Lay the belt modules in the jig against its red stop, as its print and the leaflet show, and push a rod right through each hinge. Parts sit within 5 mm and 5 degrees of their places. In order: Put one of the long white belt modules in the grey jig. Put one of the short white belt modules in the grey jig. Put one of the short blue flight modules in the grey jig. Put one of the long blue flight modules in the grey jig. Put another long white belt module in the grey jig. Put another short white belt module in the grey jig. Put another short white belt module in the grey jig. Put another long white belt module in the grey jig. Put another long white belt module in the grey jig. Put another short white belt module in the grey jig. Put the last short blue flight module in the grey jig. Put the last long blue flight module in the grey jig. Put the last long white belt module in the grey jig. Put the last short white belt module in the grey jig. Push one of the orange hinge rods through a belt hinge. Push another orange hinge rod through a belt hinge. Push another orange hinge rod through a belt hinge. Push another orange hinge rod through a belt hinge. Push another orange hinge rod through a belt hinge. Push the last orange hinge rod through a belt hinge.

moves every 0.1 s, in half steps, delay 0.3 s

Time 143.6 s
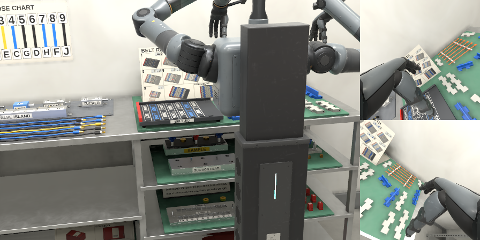C518 R650569725500600500488500599096t517487622i529606624m506607625r482607621e689578640 L544561725500600500512500401096t517513622i529394623m506393625r482393621e467538669

hold
Rt500506502i499494501m500494500r501494500 L488504499500498500500
Rt500511502i499489501m500488500r501488500 L470512499500496500500
Rt500512501i499489501m500488500r501488500 L448520497500494500500
Rt500511500i499488500m500488500r501489500 L430526497500492500500
Rt500510500i499488500m500488500r501488500 L416530495500490500500
Rt500511500i499489500m500488500r501488500 L404536494500490500500
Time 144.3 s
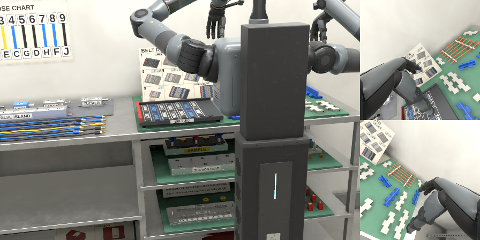C518 R650569725500600500488500599086t517495624i528597625m506599625r483598621e689578640 L540563725500600500514500401096t517513622i529394623m506393625r482393621e465539668

Rt500503500i500501500m500499500r501494500 L398540494500488500500
Rt500514499i500495500m500498500r500496500 L396540495500486500500
Rt500501500i500497500m500497500r500498500 L396540495500488500500
Rt500503500m500495500r500497500 L396540495498488500500
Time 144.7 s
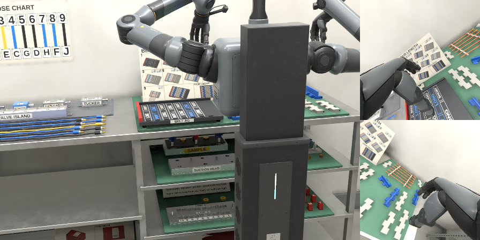C518 R650569725500600500488500599059t517508624i527584625m506584625r484584621e689578640 L521570724501600500521500402096t517513622i529394623m506393625r482393621e453543657

Rt500502500m500499500 L396540495498486500500
Rt501519497i499490499m500496499 L396540495500486500500
Rt500501500i500498500m500498500 L398538494500488502500
L396538493500488502500
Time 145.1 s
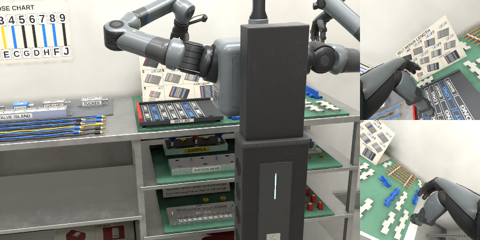C518 R650569725500600500488500599053t517512624i527581625m506582625r484581621e689578640 L498579724501600500531499405096t517513622i529394623m506393625r482393621e443546640

L398540496500488500500
Ri500502500 L398540496500488500500
L402538496500488500500
L414532495502488500500
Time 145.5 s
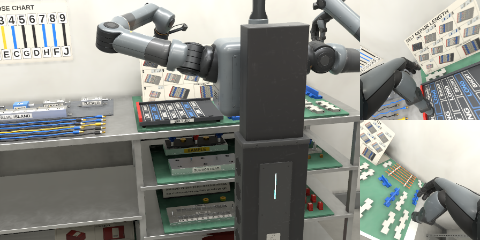C518 R650569725500600500488500599046t517516624i526578625m506580625r484580621e689578640 L476587722501600500540499408096t517513622i529394623m506393625r482393621e439546625

L430526497502490502500
L446520496500494502500
L468512499500496500500
L486504499
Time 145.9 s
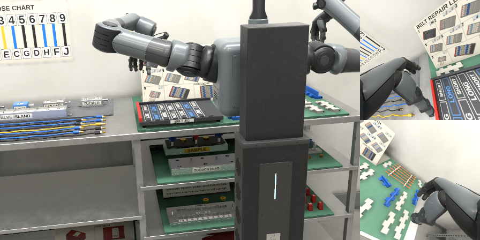C518 R650569725500600500488500599049t517514624i527580625m506580625r484580621e689578640 L456595722501600500548500412096t517513622i529394623m506393625r482393621e439544615

L498502500
hold
hold
R498502502
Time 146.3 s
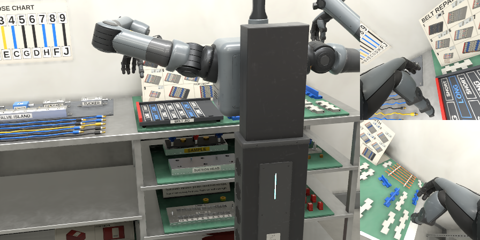C518 R650569725500600500488500599049t517514624i527580625m506580625r484580621e689578640 L450597721501600500550500413096t517513622i529394623m506393625r482393621e439544613

R494510516500502502500
R490526535502504504500e502488498
R486544557503506508500e502480498
R487564571505508511500e502476498
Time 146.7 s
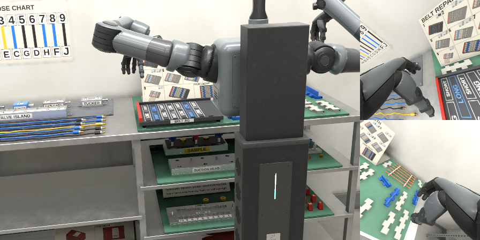C518 R650569725500600500488500599049t517514624i527580625m506580625r484580621e689578640 L450598721501600500550500413096t517513622i529394623m506393625r482393621e439544614

R490584577507510511500e502474496 L500500500
R500600576507512511500e502470496
R511606567507512509500e502470496
R523610553507510509500e501470494
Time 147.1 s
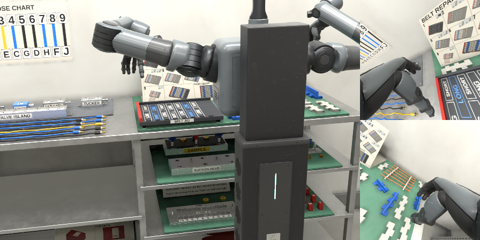C518 R647581738494600502493498600049t517514624i527580625m506580625r484580621e689573640 L450598721501600500550500413096t517513622i529394623m506393625r482393621e439544614

R530602537507508507500e501476494
R534590524506508505500e501480494
R529566513506506505500e501480492
R520542504e501490494
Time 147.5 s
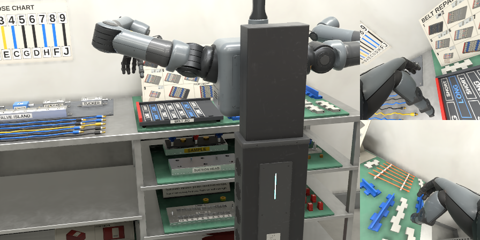C518 R649603751488599506501494600049t517514624i527580625m506580625r484580621e689566640 L450598722501600500550500413096t517513622i529394623m506393625r482393621e439544613

R510518501e500496498
hold
hold
hold
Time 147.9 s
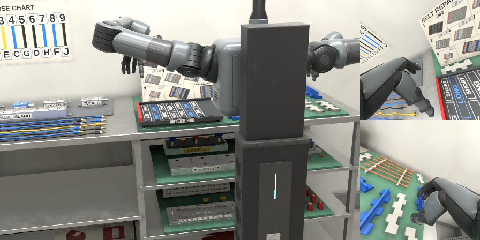C518 R655616754485599509504491600049t517514624i527580625m506580625r484580621e689563639 L450598721501600500550500413096t517513622i529394623m506393625r482393621e439544614

R500494500 L500496500
R500484500e500484500 L500484500e500484500
R500470500e500468500 L500470500e500468500
R500458498e500458500 L500458498e500458500
R500450498e500452498 L500450498e500454500
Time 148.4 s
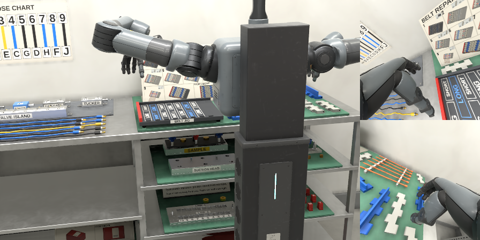C518 R655615754485599509504491600049t517514624i527580625m506580625r484580621e689562639 L450597722501600500550500413096t517513622i529394623m506393625r482393621e439544614

R500446500e500448500 L500446498e500452500
R500448500e500450500 L500448500e500454500
R500452500e500454500 L500452500e500456500
R500458500e500458500 L500458500e500456502
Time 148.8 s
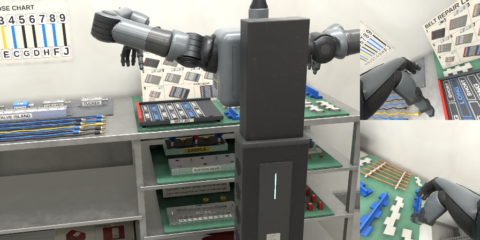C518 R655605754485598509504491600049t517514624i527580625m506580625r484580621e689553639 L450587721501600500550500413096t517513622i529394623m506393625r482393621e439536613

R500456500e500456500 L500456500e500456500
R500458500e500458500 L500458500e500456502
R500458500e500456500 L500456500e500456500
R500458500e500456500 L500458500e500456500
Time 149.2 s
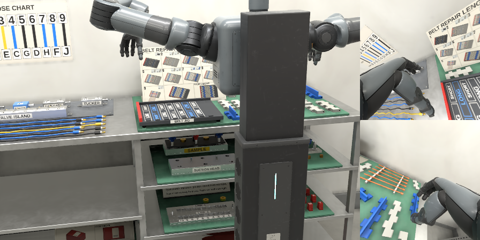C518 R655595754485599509504491600049t517514624i527580625m506580625r484580621e689543639 L450577721501600500550500413096t517513622i529394623m506393625r482393621e439526613

R500458500e500458498 L500458500e500456500
R500464498e500462498 L500464500e500458502
R500474498e500470500 L500474500e500464502
R500488500 L500488500e500480502
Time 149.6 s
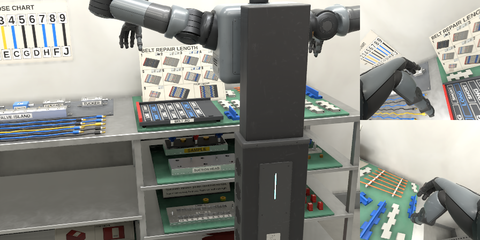C518 R655586754486599509504491600049t517514624i527580625m506580625r484580621e689533639 L450567721501600500550500413096t517513622i529394623m506393625r482393621e439516613

hold
hold
hold
hold
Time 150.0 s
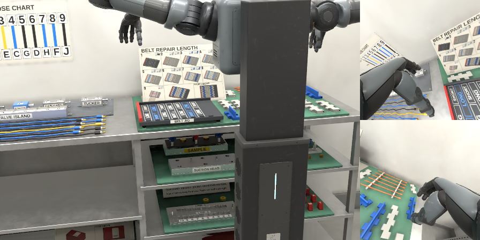C518 R655581754486599509504491600049t517514624i527580625m506580625r484580621e689527639 L450563721501600500550500413096t517513622i529394623m506393625r482393621e439508614

hold
B500500504
R500498500 B500500513
B500500526
R496498502 L496500498 B500500538
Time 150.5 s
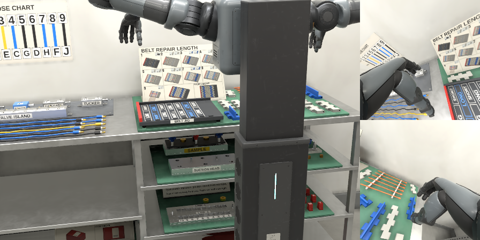C518 R655581754486599509504491600049t517514624i527580625m506580625r484580621e689527639 L450563721501600500550500413096t517513622i529394623m506393625r482393621e439509614

B500500548
B500500556
L498500498 B500500562
R498500500 L500500498 B500500569
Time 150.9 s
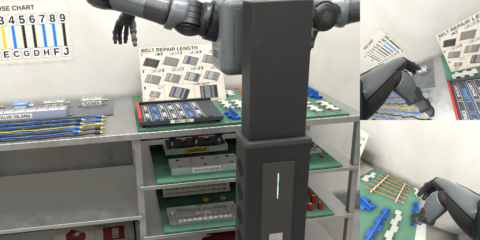C518 R645581760485598508498491600049t517514624i527580625m506580625r484580621e686527647 L442562714500600500555500417096t517513622i529394623m506393625r482393621e438509605

B500500574
L500500498 B500500578
B500500579
R498498498 B500500579
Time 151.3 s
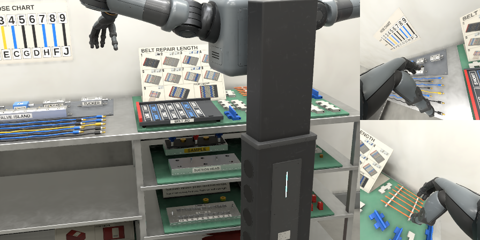C518 R618581770484599506482491598049t517514624i527580625m506580625r484580621e676528669 L425563693501600500568500426096t517513622i529394623m506393625r482393621e440508582

B500500577
B500500574
B500500568
B500500562
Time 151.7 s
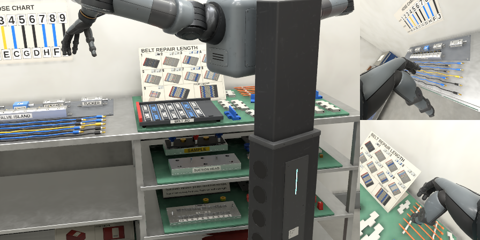C518 R571581778483599501457491590049t517514624i527580625m506580625r484580621e656528693 L406563653501600500585500447096t517513622i529394623m506393625r482393621e447508552

R502500500 B500500554
B500500545
R504500502 L502498502 B500500535
R504500502 B500500525
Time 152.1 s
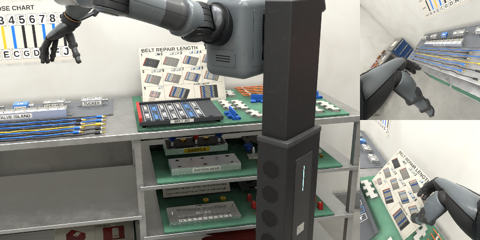C518 R534581775483599498439491579049t517514624i527580625m506580625r484580621e634528710 L398563618501600501594500466096t517513622i529394623m506393625r482393621e460508529

L502498504 B500500513
R504500502 L502500504 B500500506
L500500504 B501500508
R502500500 B503500520
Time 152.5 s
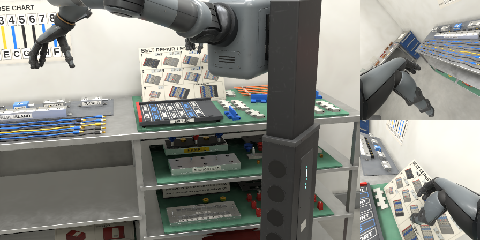C518 R514581770484599496431491572049t517514624i527580625m506580625r484580621e622528717 L397563599501600501597500477096t517513622i529394623m506393625r482393621e469508517

R496500498 L498500498 B505500534
L497502494 B506500546
B507500554
R498498498 B508501561
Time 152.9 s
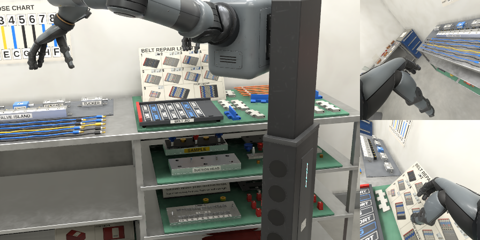C518 R509581769483598495429491569049t517514624i527580625m506580625r484580621e618527719 L397562595500600501598500479096t517513622i529394623m506393625r482393621e470509515

L502498498 B508501568
R500500500 L502498498 B509501573
R498500498 B510501576
B510501578
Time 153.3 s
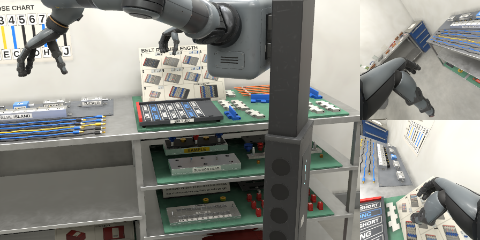C518 R480581760484599493419491557049t517514624i527580625m506580625r484580621e596528727 L397563570500600501600500495096t517513622i529394623m506393625r482393621e482509502

B510501578
B510501576
B510501573
B509501567
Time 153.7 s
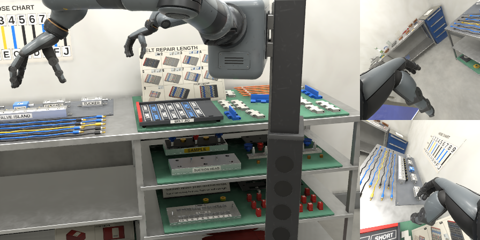C518 R447581741486598490409491540049t517514624i527580625m506580625r484580621e562528733 L404562539500600501599500515096t517513622i529394623m506393625r482393621e503508488

B508501559
R502500502 L500500502 B506501551
B505501542
B504500532
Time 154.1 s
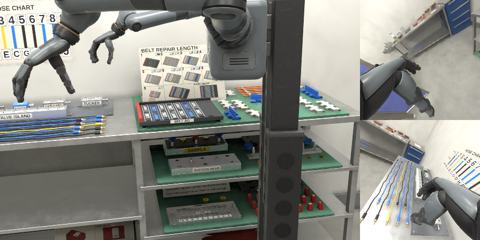C518 R411581709489599487402491516049t517514624i527580625m506580625r484580621e529528731 L420563502500600501592500539096t517513622i529394623m506393625r482393621e526508479

R504498502 L502498502 B503500520
R502500504 L500498504 B501500509
R501500506 L498498504
R502500504
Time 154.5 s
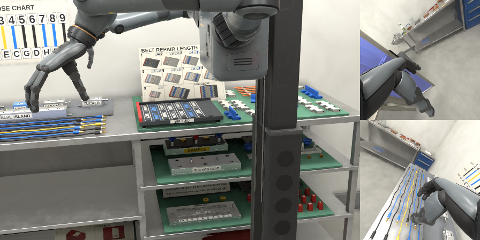C518 R395581689491599486400491503049t517514624i527580625m506580625r484580621e510528726 L432563485500600501586500551096t517513622i529394623m506393625r482393621e540508476

hold
hold
hold
R500500500
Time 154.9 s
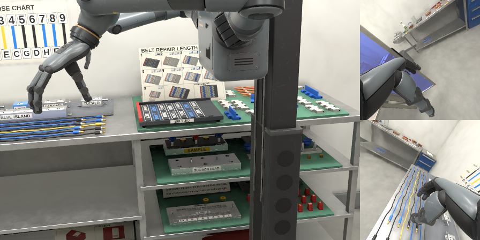C518 R394581687491599485400491501049t517514624i527580625m506580625r484580621e508527725 L433562484500600501585500552096t517513622i529394623m506393625r482393621e541509476

R500508504
R499522514e502492500
R500538524498502502500e500480498
R504554537498504502500e504478498
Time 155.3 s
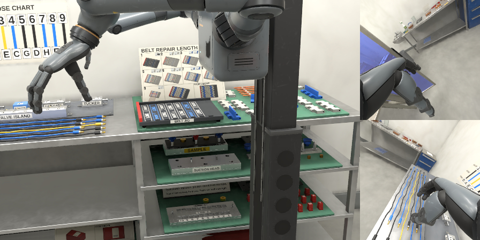C518 R394581687491599485400491501049t517514624i527580625m506580625r484580621e508527725 L433563483500600501585500552096t517513622i529394623m506393625r482393621e541509476

R513568550498504502500e508476499
R524576563498502502500e506470497
R538580578496502502500e505462494
R555580592e509464495
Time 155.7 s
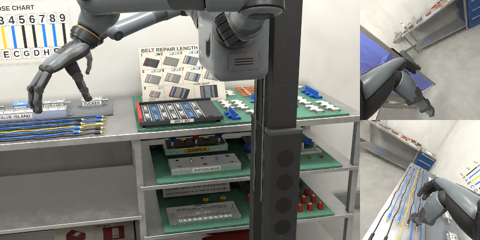C518 R394589692490598484400491503049t517514624i527580625m506580625r484580621e508524725 L433563483500600501585500552096t517513622i529394623m506393625r482393621e541509476

R572570602496500500500e511464493
R593560608494500495500e507458489
R608542608493498493500e507456489
R618524603493498491500e509460489
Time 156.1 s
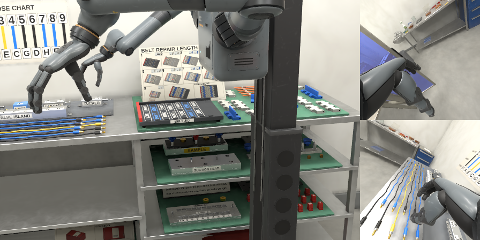C518 R402606708489598482401490504049t517514624i527580625m506580625r484580621e510517724 L433562483500600501585500552096t517513622i529394623m506393625r482393621e541509476

R621508593491498489500
R622496583491500487500
R613486570491500487500
R593478552493500489500e507476491
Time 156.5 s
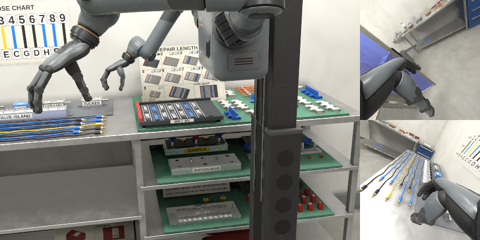C518 R425616731494597477400494504049t517514624i527580625m506580625r484580621e511508722 L433563484500600501585500552096t517513622i529394623m506393625r482393621e541509476

R575480538493500491500e509484493
R548486523495500493500e504490496
R525494513
hold
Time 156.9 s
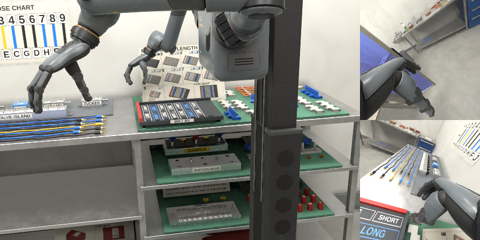C518 R450613747502596472400503504049t517514624i527580625m506580625r484580621e513501719 L433562484500600501585500552096t517513622i529394623m506393625r482393621e541509476

R500500500
hold
hold
Rt500499500i500501500
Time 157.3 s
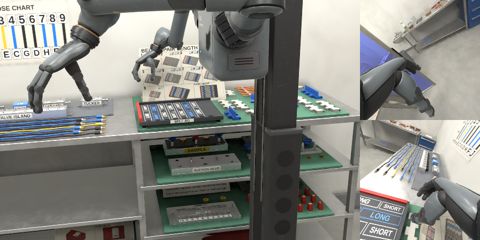C518 R457611750504595469400506504049t517514624i527580625m506580625r484580621e513499718 L433562484500600501585500552096t517513622i529394623m506393625r482393621e541508476

Rt500494501i501507501m500492497r500495499
Rt500485501i502516501m500477483r502481490
Rt500478499i502521499m500468465r503463469
Rt500480497i502518498m500474461r502467453
Rt500487497m500487472r501481461
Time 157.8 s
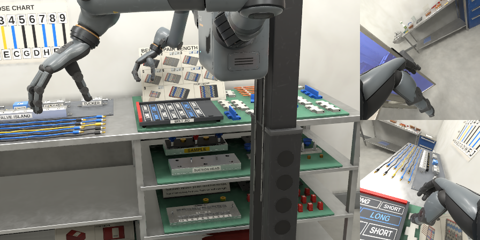C518 R456611750504595470400506504052t517511624i527584626m506575623r485577620e513499718 L433563484500600501585500552096t517513622i529394623m506393625r482393621e541508476

hold
Rm500498493r500499493
Rm500500495r500501495
hold
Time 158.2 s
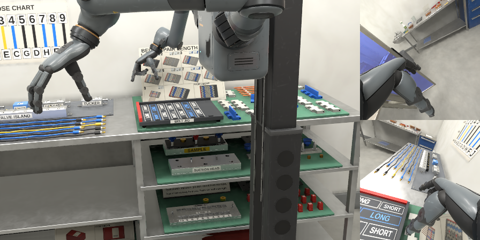C518 R456611750505595470400506504069t517490622i529605624m506545583r487540576e513499718 L433563483500600501585500552096t517513622i529394623m506393625r482393621e541508476

hold
hold
hold
hold
R500502498500494500500t500511502i499491501
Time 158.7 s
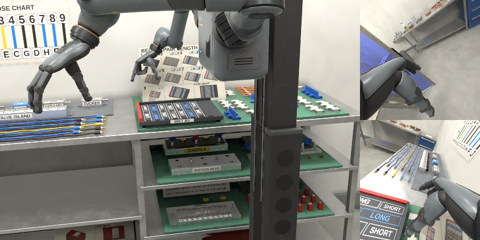C518 R456611750504595470400506504071t517487622i529605624m506544575r487540567e513499718 L433563484500600501585500552096t517513622i529394623m506393625r482393621e541508476

R502502498502486500500t500517502i498485501
R502502500502480500500t500516501i499486501
R500504498502474500500t500511500i499488500
R500506496502468500500t500511500i499488500
R502504498504466500500t500514500i499489500
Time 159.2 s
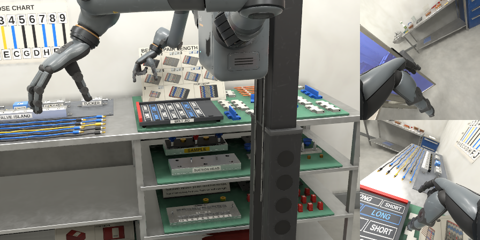C518 R457611750506595471400506497052t517500624i528593625m506544575r487540567e513500719 L433563483500600501585500552096t517513622i529394623m506393625r482393621e541508476

R502504498504464502500t500513500i499488500
R504504496504462502500t501504500i500496500m500500499
R504506496502462502500t501516497i499483497m500500497r500500498
R502506496502464502500t500499500i500497500m500501500r500499500
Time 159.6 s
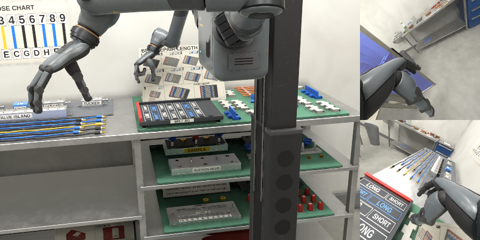C518 R457612750512596474403506477034t517512624i527581625m506544575r487540567e513504721 L433562484500600501585500552096t517513622i529394623m506393625r482393621e541508476

R502506496502464502500t500499500i500498500m500500501
R502504496504462502500t499495501i500505501r500500501
R502504496504462502500
R504504496502464502500
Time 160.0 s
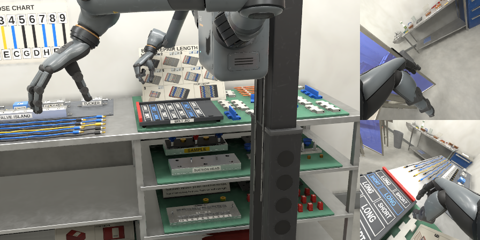C518 R458613749517597481415504448017t517523623i525569624m506544574r487540566e513510723 L433562484500600501585500552096t517513622i529394623m506393625r482393621e541508476

R504504496502464502500
R504506496502464502500
R502506496502464502500
R502506496502462502500
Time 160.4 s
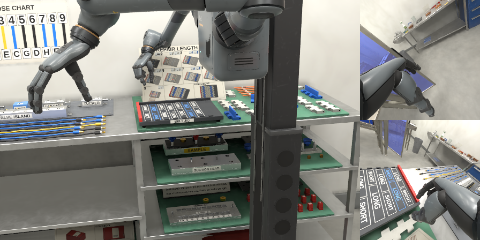C518 R459614749519597488431504428022t517520624i526572625m506544575r487540567e513516725 L433563483500600501585500552096t517513622i529394623m506393625r482393621e541508476

R504504496500462504500
R504504496500464504500
R504504496502464502500
R504506496502462502500
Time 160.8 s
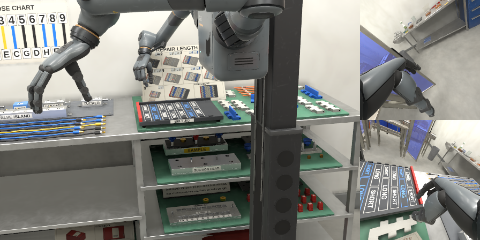C518 R460616748519598495457504410022t517520624i526572625m506544575r487540567e512521726 L433562484500600501585500552096t517513622i529394623m506393625r482393621e541508476

R504506496500462504500
R504506496500464504500
R504504498500464502500
R504504498500464502500
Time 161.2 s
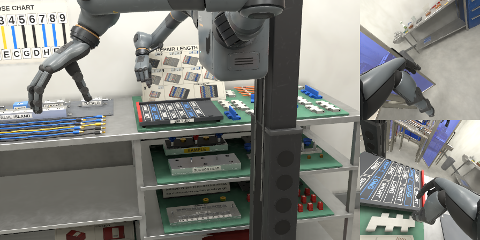C518 R460617748517599501484503401022t517520624i526572625m506544575r487540567e511526726 L433562484500600501585500552096t517513622i529394623m506393625r482393621e541508476

R504506496500464504500
R504506496500462504500
R504504496498462502500
R504504496498464502500
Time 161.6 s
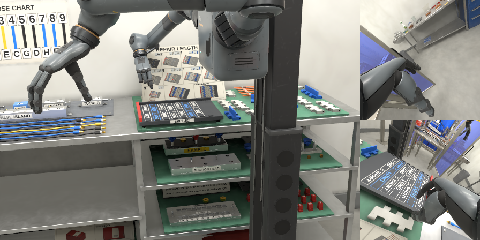C518 R461618747513599504511503401022t517520624i526572625m506544575r487540567e509529726 L433562484500600501585500552096t517513622i529394623m506393625r482393621e541508476

R504506498498464502500
R504506498498464502500
R504504496498462504500
R504504496498462504500
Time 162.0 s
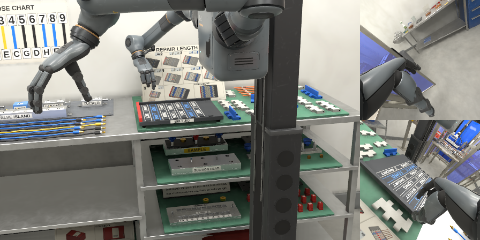C518 R462619747509599506539502408022t517520624i526572625m506544575r487540567e507530726 L433563484500600501585500552096t517513622i529394623m506393625r482393621e541508476

R504504498498464502500
R504506498498464502500
R504506498498462502500
R504506498498462502500
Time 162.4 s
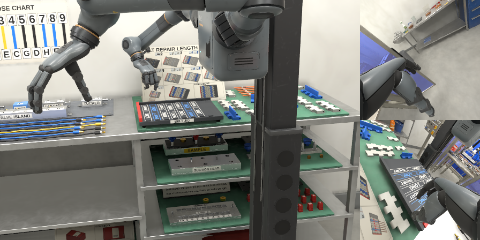C518 R463620746505600506563501422022t517520624i526572625m506544575r487540567e506530725 L433563484500600501585500552096t517513622i529394623m506393625r482393621e541508476

R504506498496464500500
R504506502496464500500
R505508513498464502500
R506510525498462502500
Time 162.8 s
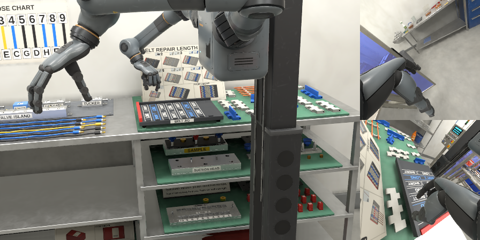C518 R464622746502600505582501443022t517520624i526572625m506544575r487540567e506529725 L433563484500600501585500552096t517513622i529394623m506393625r482393621e541508476

R504512539496462500500
R503514549496466500500
R503520551498470500500
R503528545498474500500
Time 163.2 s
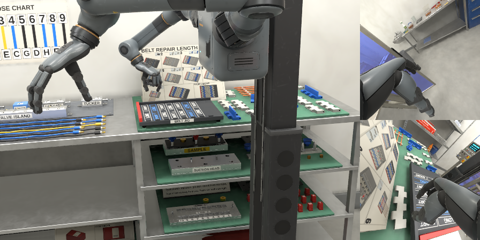C518 R464624750500600502595500469022t517520624i526572625m506544575r487540567e505529725 L433563483500600501585500552096t517513622i529394623m506393625r482393621e541508476

R501534528500482500500
R501536514502490500500
R499522506
R500506500
